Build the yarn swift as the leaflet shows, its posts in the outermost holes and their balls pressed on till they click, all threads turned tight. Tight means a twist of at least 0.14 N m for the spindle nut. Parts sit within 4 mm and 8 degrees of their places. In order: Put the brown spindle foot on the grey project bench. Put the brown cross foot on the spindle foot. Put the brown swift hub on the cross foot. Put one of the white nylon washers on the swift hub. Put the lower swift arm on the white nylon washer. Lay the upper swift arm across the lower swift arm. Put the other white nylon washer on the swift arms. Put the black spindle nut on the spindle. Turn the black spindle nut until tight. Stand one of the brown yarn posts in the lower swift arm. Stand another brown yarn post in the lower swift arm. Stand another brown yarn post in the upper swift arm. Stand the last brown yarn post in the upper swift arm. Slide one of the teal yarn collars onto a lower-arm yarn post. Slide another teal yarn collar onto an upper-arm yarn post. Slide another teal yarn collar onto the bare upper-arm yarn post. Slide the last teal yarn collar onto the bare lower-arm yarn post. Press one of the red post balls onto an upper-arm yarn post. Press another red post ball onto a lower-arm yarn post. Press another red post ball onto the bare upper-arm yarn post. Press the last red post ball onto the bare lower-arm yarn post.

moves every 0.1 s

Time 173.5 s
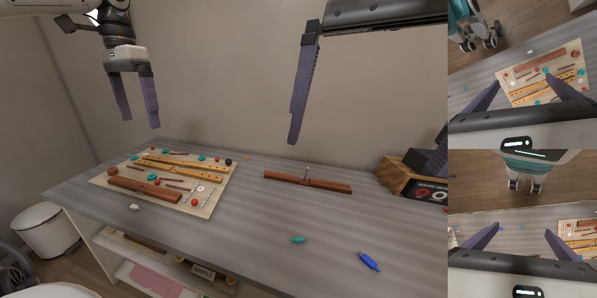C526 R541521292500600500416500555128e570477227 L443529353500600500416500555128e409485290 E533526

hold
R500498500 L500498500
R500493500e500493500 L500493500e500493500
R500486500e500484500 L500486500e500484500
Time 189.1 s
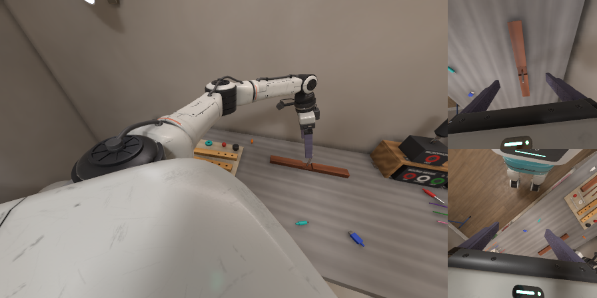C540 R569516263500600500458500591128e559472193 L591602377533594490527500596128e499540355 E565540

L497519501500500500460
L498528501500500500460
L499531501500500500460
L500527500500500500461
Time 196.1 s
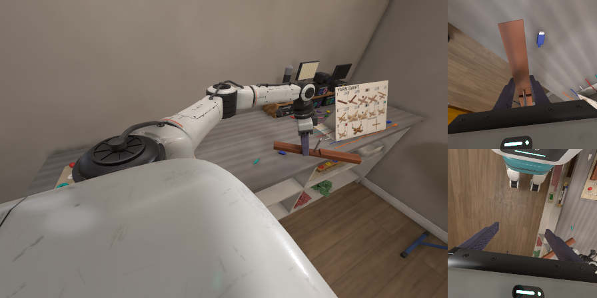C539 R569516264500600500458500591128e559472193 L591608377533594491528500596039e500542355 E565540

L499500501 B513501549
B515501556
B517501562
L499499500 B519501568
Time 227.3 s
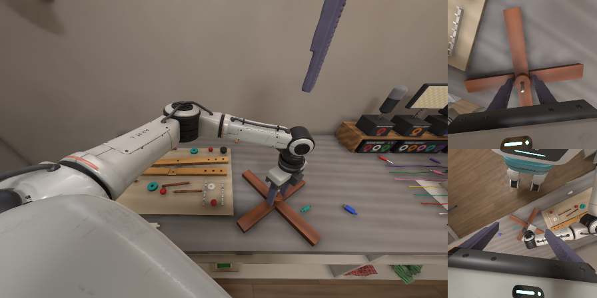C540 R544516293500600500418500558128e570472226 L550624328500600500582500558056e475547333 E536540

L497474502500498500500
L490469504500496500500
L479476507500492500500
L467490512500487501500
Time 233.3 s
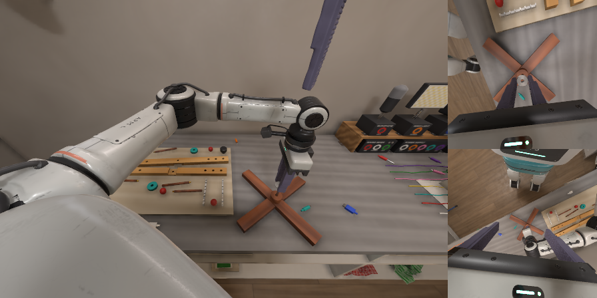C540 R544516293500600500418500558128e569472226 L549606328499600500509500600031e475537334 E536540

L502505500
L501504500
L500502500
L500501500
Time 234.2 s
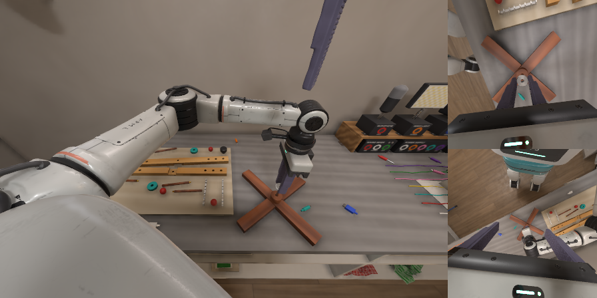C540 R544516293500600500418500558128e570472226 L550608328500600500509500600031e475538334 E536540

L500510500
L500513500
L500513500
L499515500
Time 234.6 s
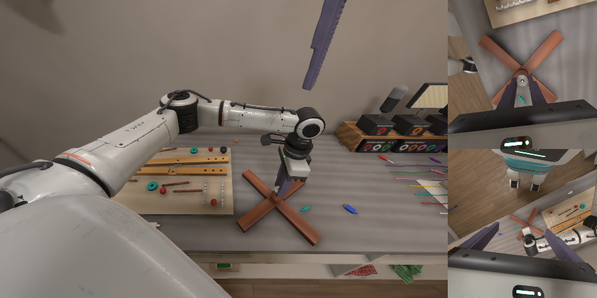C540 R544516293500600500418500558128e570472226 L550613328500600500509500600031e476541334 E536540

L499518500
L500516500
L500511500
L500506500
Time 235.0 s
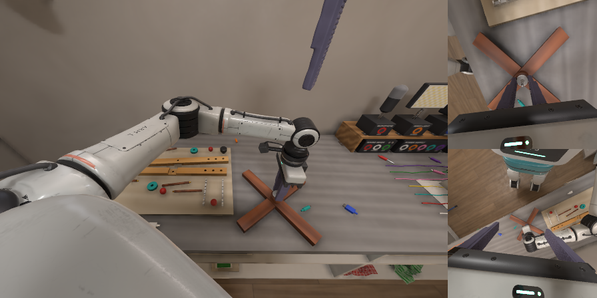C540 R544516293500600500418500558128e570472226 L550619328499600500509500600031e476544333 E536540

hold
hold
L500501500500500500513
hold
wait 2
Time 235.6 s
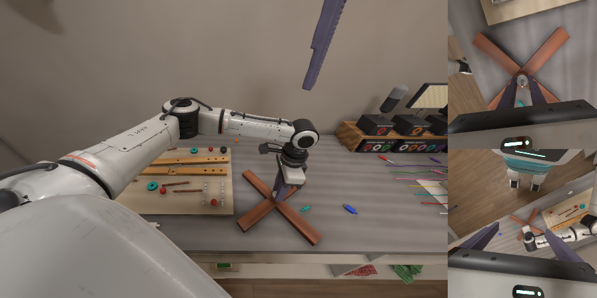C540 R544516293500600500418500558128e570472226 L550620328500600500509500600038e476545333 E536540

hold
hold
L500497500
L500487500
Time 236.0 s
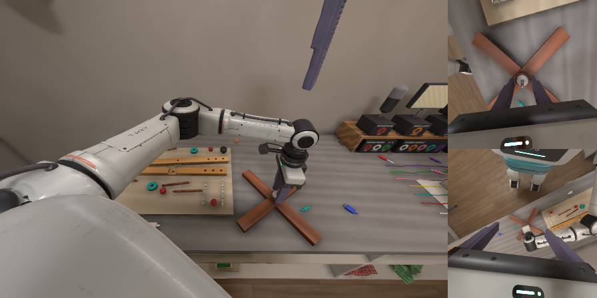C540 R544516293500600500418500558128e570472226 L550620328500600500509500600044e476545333 E536540

L496478501e497487502
Re500498499 L479481507e480487507
L462490513500499500500e462493511
L451498516e454499510
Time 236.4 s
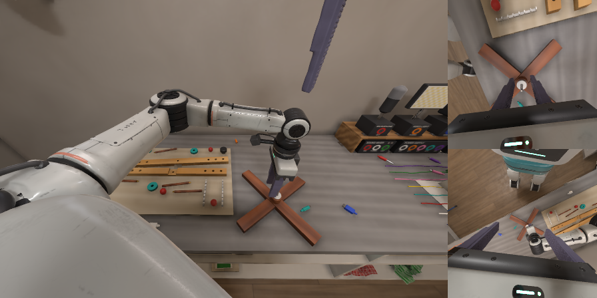C539 R544516293500600500418500558128e569472226 L544613331500600500509500600044e466541337 E536540

Re500500500 L450499516500499500500e450498507
L449502516500498501500e450498504
Re499503501 L449503516e450500500
L449501517e450500496
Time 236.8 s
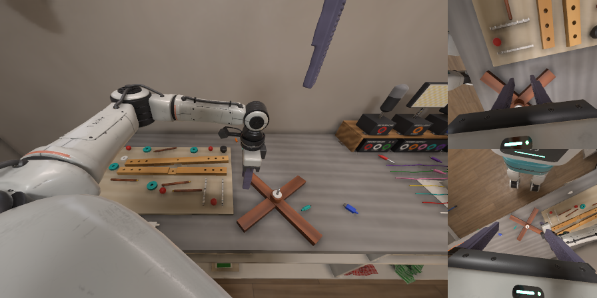C540 R544515293500600500418500558128e569472226 L519612338500600500506500600044e444540338 E536540

L448502516500499500500e450499492
L448503516e452499489
L449502517500499501500e454499486
L449502516500498501500e458498484
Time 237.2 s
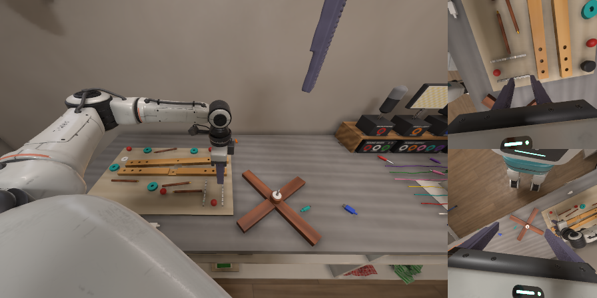C540 R544516293500600500418500558128e570472226 L496614346500600500505500600044e422540333 E536540

L449501516
L449501517
L449502517500499500500
L449502516
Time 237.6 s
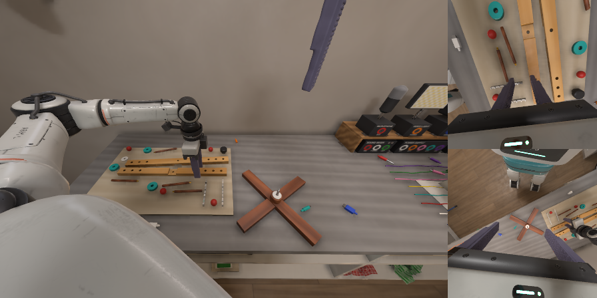C540 R544516293500600500418500558128e570472226 L473615353500600500503500600044e404539323 E536540

L449502516500498501500
L450502516
L454502515
L464501512
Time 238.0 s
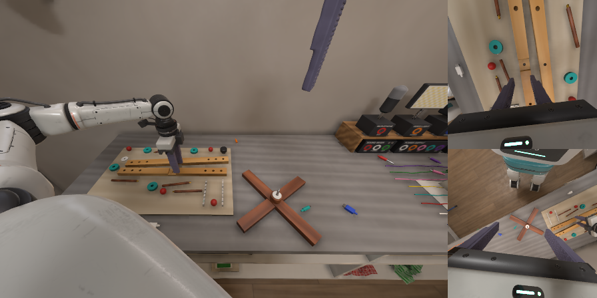C540 R544516293500600500418500558128e570472226 L451616360500600500501500600044e393539313 E536540

L474501509500499500500
L487503505
L498505501
hold
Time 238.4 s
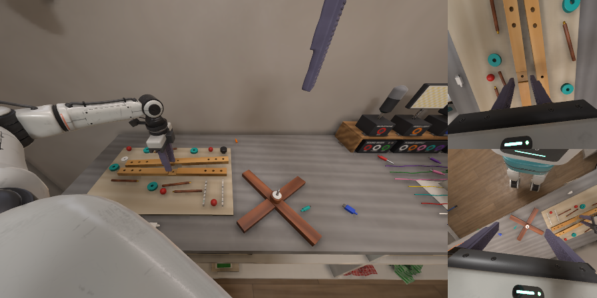C540 R544516293500600500418500558128e570472226 L444617362500600500500500600044e390539311 E536540

hold
hold
L501509500500500501500
L501518500
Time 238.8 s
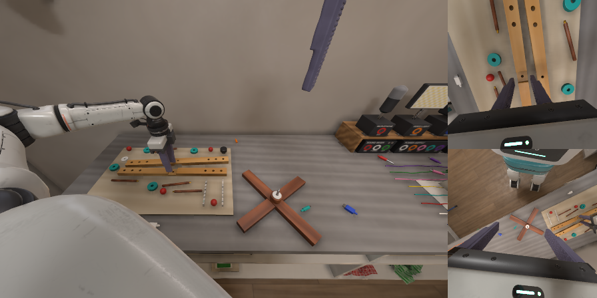C539 R544516293500600500418500558128e570472226 L445619362500600500500500600044e391539311 E536540

L500522500
L500520500
L500516499
L500510500
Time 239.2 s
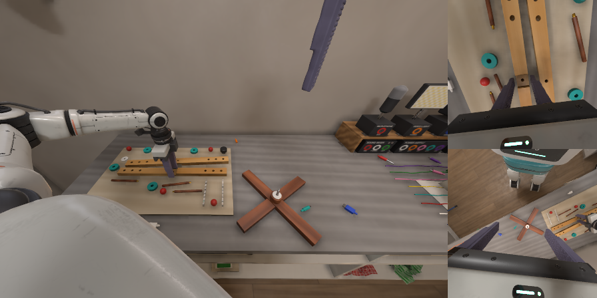C540 R544516293500600500418500558128e570472226 L445627362499600500500500600044e392540313 E536540

L500505500
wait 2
L500500500500500500460
L500500500500500500460
L500500500500500500460
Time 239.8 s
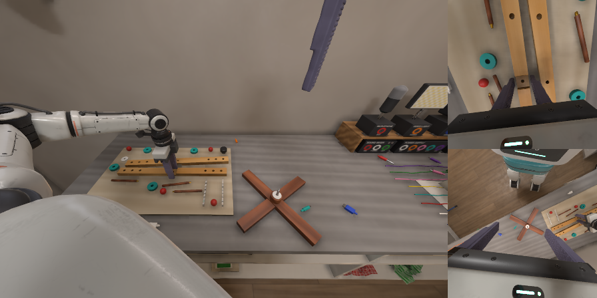C540 R544516293500600500418500558128e570472226 L445628362499600500500500600044e392540313 E536540

hold
hold
L500500500500500500490
L500500500500500500490
L500500500500500500490
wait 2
L501488500
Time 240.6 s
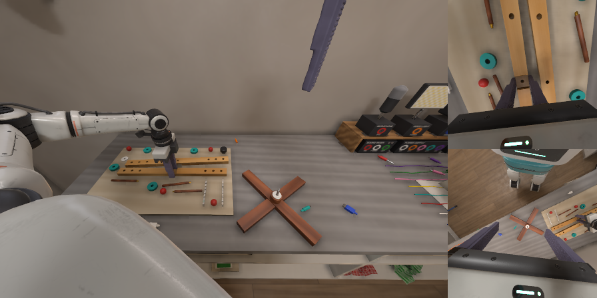C540 R544516293500600500418500558128e570472226 L445628362499600500500500600033e392540313 E536540

L505478499500499500500
L522479493500496500500
L540486487500493500500
L549490485500492500500e520499522
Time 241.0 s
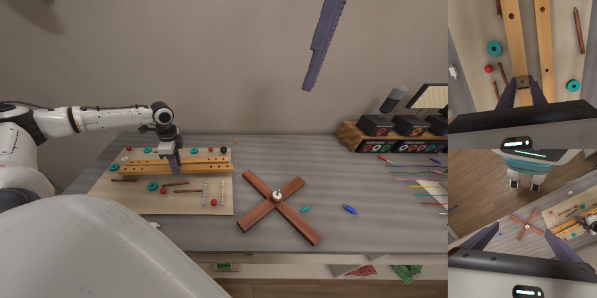C540 R544516293500600500418500558128e570472226 L454621359499600500494500600033e395540315 E536540

L550492484500492500500
L551492484500492499500
L551492483500492499500
L550492483500492500500
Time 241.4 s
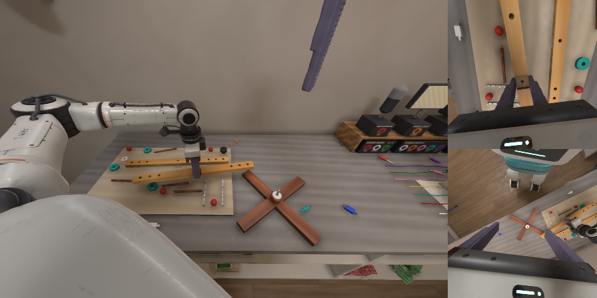C540 R544516293500600500418500558128e570472226 L474618353499600500483499599033e407540326 E536540

L551492483500492500500
L551492484500492499500e540498519
L550491484500492499500e543496517
L550491484500492499500e545496514
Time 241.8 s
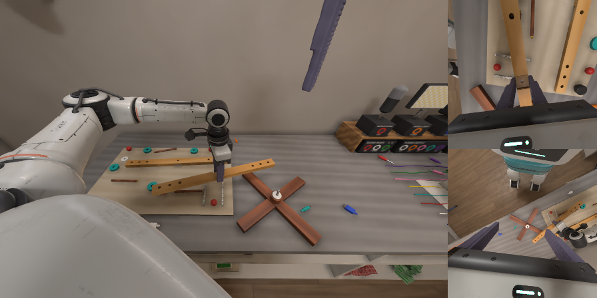C540 R544516293500600500418500558128e570472226 L499613345499600501469499595033e426539334 E536540

L550492484500492499500
L551492484500492499500
L550492483500492499500
L550492483500492499500
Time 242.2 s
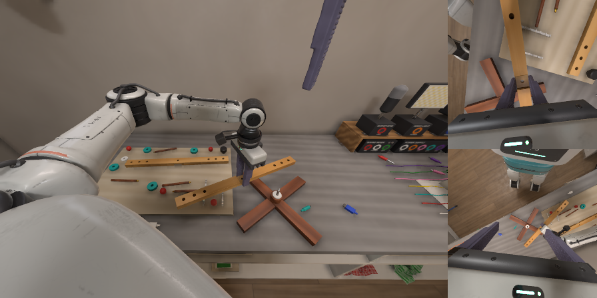C540 R544516293500600500418500558128e569472226 L521610337499600500457499590033e447539338 E536540

L550492484500492499500
L549492484500492500500e548495495
L546492485500492500500e545494492
L536494488501494499500
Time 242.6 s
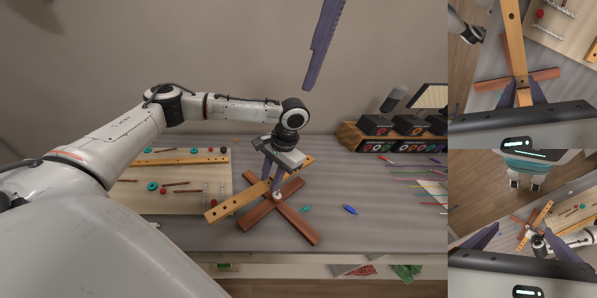C540 R544516292500600500418500558128e570472226 L543607330498600500445499584033e469538336 E536540

L525496492501496499500
L513500497
L505503500
L501504501
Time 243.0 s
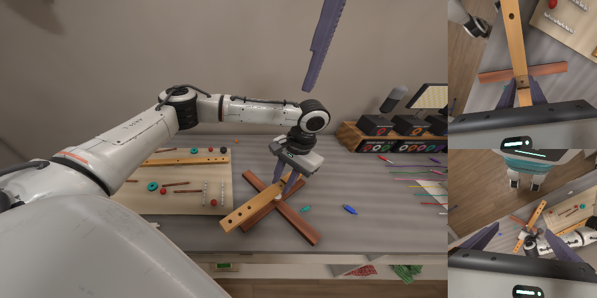C540 R544516293500600500418500558128e570472226 L550607328499600500442499582033e476538334 E536540

L500503501
hold
L500500501
L500500501
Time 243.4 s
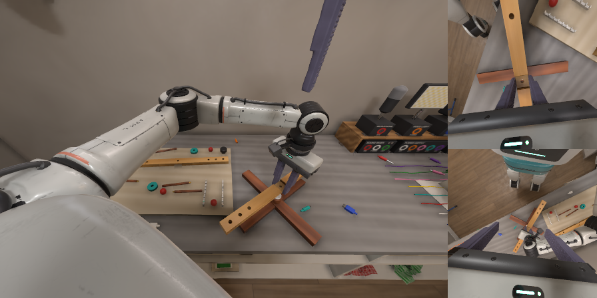C540 R544516293500600500418500558128e570472226 L550608329499600500443499582033e476539334 E536540

L500500500
hold
hold
L500504499499500500500
L500509499499500499500
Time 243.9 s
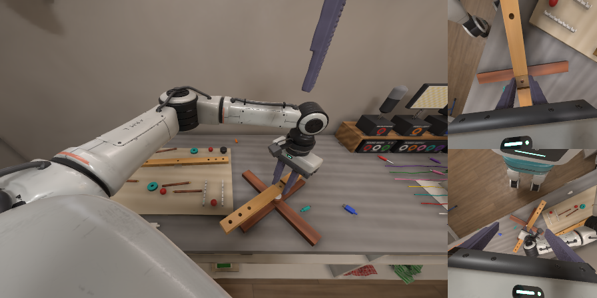C540 R544516293500600500418500558128e570472226 L550609329499600500443500582033e476539334 E536540

L500511500
L500511500
L500513500
L500515500
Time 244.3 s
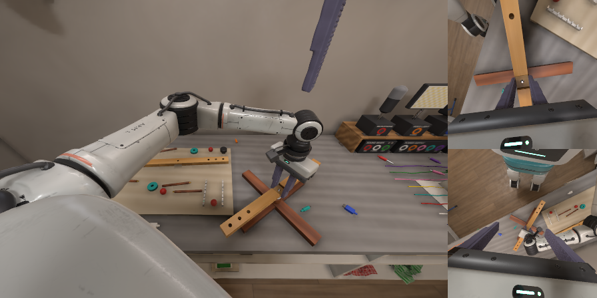C540 R544516293500600500418500558128e570472226 L550615329500600500443500582033e475542334 E536540

L500513500
L500509500
L500504499
hold
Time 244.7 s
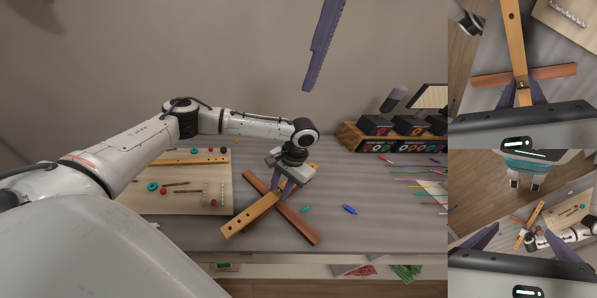C540 R544516293500600500418500558128e570472226 L550619329500600500443500582033e475545333 E536540

hold
L500501500
L500501500500500500512
hold
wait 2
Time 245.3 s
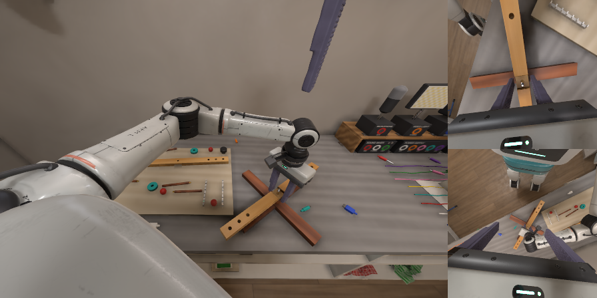C540 R544516293500600500418500558128e570472226 L550619328500600500443500582045e476545333 E536540

L500499500
L500489500
L500477501e500487501
L497465502500501500500e496479503
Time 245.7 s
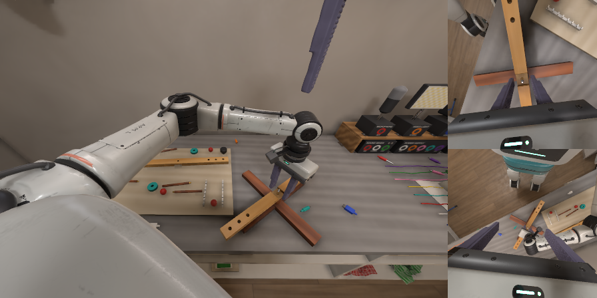C540 R544517293500600500418500558128e570472226 L550615328500600500443500582045e475542334 E536540

L491460505500502500500
L476475513499504500500
L462493520499506500500
L455504523500507501500
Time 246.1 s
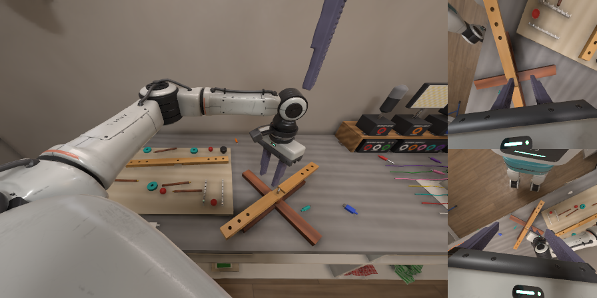C540 R544516293500600500418500558128e570472226 L538603335500600499449501586045e465536337 E536540

L454507524500507501500e456502506
L455507524500508500500e456501503
L455508523500508500500e457502500
L454508523500507501500e458503497
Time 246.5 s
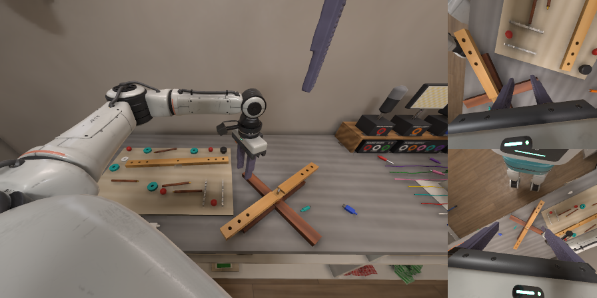C540 R544516293500600500418500558128e570472226 L517607345500600500459501591045e445538338 E536540

L455507524500507501500e459502495
L455507524500508500500e462502493
L455507523500508500500e463502491
L455507523500507501500
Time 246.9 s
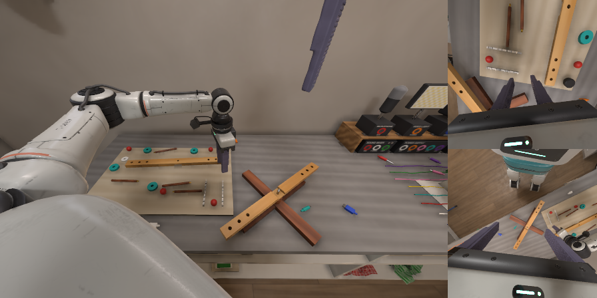C540 R544516293500600500418500558128e570472226 L497610356501600499470501595045e427539335 E536540

L455507524500507501500
L455507524500507500500
L455507524500507500500
L455507524501508500500
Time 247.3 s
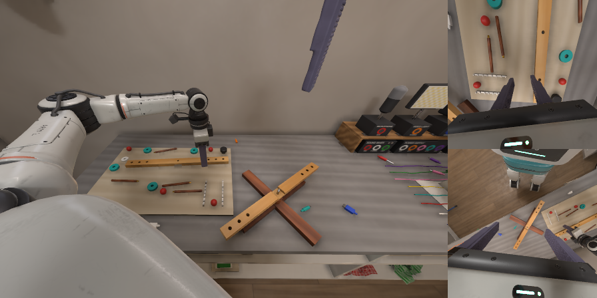C540 R544516293500600500418500558128e570472226 L477613366500600499481501598045e414540329 E536540

L456507523501508500500
L457506522500507501500
L460506521500506501500
L468506517500505500500
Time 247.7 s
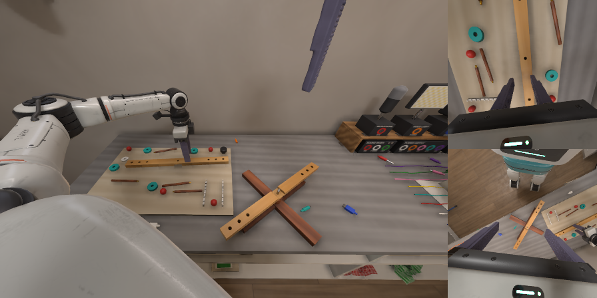C540 R544516293500600500418500558128e570472226 L459616376500600499491501600045e406541325 E536540

L478504512501504500500
L490504506
L498505501
hold
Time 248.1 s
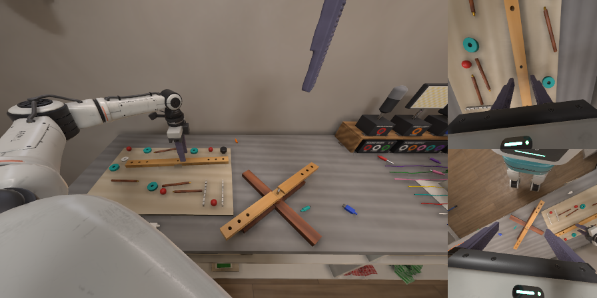C540 R544516293500600500418500558128e570472226 L455618378500600500494500600045e404541323 E536540

L500501500
hold
hold
L500508501e502499502
L500517501e504501503
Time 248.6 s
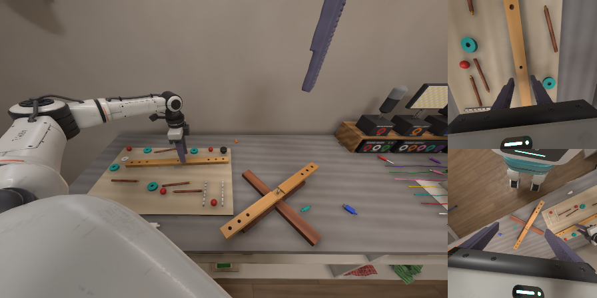C539 R544516293500600500418500558128e570472226 L455620378500600500494500600045e404541324 E536540

L500520500e504504503
L500519500500501500500e503504502
L500514500
L500510500
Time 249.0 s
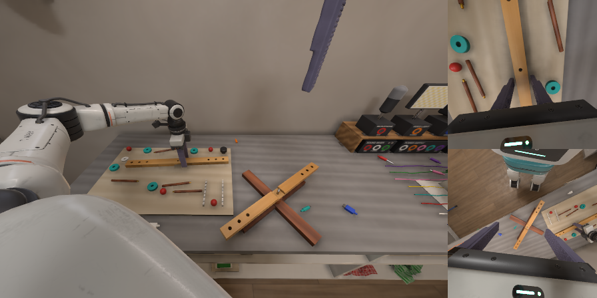C540 R544516293500600500418500558128e570472226 L455628378500600500495500600045e406542324 E536540

L500505500
hold
hold
L500500500500500500460
L500500500500500500460
